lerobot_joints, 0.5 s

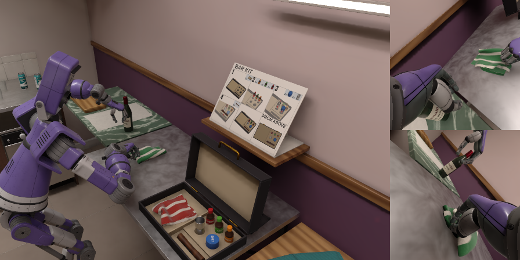R joints 68 36 -70 125 2 -61 34, 483 3 22, 50 0 -87, 62 70 35, 0, tips 16 43 122, 21 56 125, 4 55 124, -13 51 122. L joints 137 70 -109 115 81 -52 24, 514 241 150, 0 0 -100, -91 42 0, 24, tips 15 -27 124, 21 -66 125, 4 -66 125, -13 -67 122. Torso joints 412. Base. Camera -170 -1491 1077, 51 71 -48, 81 -59 0
{"right_j1.pos": 67.5, "right_j2.pos": 36.5, "right_j3.pos": -70.3, "right_j4.pos": 125.1, "right_j5.pos": 1.6, "right_j6.pos": -61.3, "right_j7.pos": 34.0, "right_grip.pos": 0, "right_thumb_x.pos": 15.7, "right_thumb_y.pos": 42.8, "right_thumb_z.pos": 122.3, "right_index_x.pos": 21.4, "right_index_y.pos": 56.0, "right_index_z.pos": 125.3, "right_middle_x.pos": 3.8, "right_middle_y.pos": 54.5, "right_middle_z.pos": 124.3, "right_ring_x.pos": -12.9, "right_ring_y.pos": 50.8, "right_ring_z.pos": 121.9, "left_j1.pos": 136.8, "left_j2.pos": 70.0, "left_j3.pos": -108.9, "left_j4.pos": 115.0, "left_j5.pos": 81.2, "left_j6.pos": -51.9, "left_j7.pos": 24.3, "left_grip.pos": 25, "left_thumb_x.pos": 15.3, "left_thumb_y.pos": -26.8, "left_thumb_z.pos": 124.0, "left_index_x.pos": 21.2, "left_index_y.pos": -66.1, "left_index_z.pos": 125.4, "left_middle_x.pos": 4.0, "left_middle_y.pos": -66.3, "left_middle_z.pos": 125.1, "left_ring_x.pos": -12.7, "left_ring_y.pos": -66.5, "left_ring_z.pos": 121.8, "t1.pos": 412.3, "forward.pos": 0.0, "left.pos": 0.0, "turn_left.pos": 0.0}

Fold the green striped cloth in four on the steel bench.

{"right_j1.pos": 67.5, "right_j2.pos": 36.5, "right_j3.pos": -70.3, "right_j4.pos": 125.0, "right_j5.pos": 1.6, "right_j6.pos": -61.2, "right_j7.pos": 34.0, "right_grip.pos": 28, "right_thumb_x.pos": 14.5, "right_thumb_y.pos": 25.2, "right_thumb_z.pos": 124.3, "right_index_x.pos": 21.0, "right_index_y.pos": 67.8, "right_index_z.pos": 125.4, "right_middle_x.pos": 3.8, "right_middle_y.pos": 68.2, "right_middle_z.pos": 125.4, "right_ring_x.pos": -12.3, "right_ring_y.pos": 67.3, "right_ring_z.pos": 121.6, "left_j1.pos": 136.8, "left_j2.pos": 70.0, "left_j3.pos": -108.9, "left_j4.pos": 114.9, "left_j5.pos": 81.2, "left_j6.pos": -51.9, "left_j7.pos": 24.3, "left_grip.pos": 26, "left_thumb_x.pos": 15.4, "left_thumb_y.pos": -26.4, "left_thumb_z.pos": 124.3, "left_index_x.pos": 21.2, "left_index_y.pos": -66.5, "left_index_z.pos": 125.4, "left_middle_x.pos": 4.0, "left_middle_y.pos": -66.8, "left_middle_z.pos": 125.0, "left_ring_x.pos": -12.6, "left_ring_y.pos": -66.2, "left_ring_z.pos": 121.8, "t1.pos": 412.3, "forward.pos": -0.1, "left.pos": 0.0, "turn_left.pos": 0.0}
